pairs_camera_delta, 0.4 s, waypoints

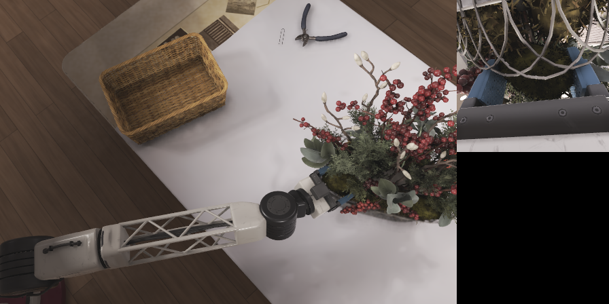R 286 81 963, 87 -40 29, -48 -82 32, 76. Camera 1124, -5 -33 -94

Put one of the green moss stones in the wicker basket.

position x=-9 y=-18 z=+13 rotation rx=+0.0 ry=+0.9 rz=+3.9 grip=-9
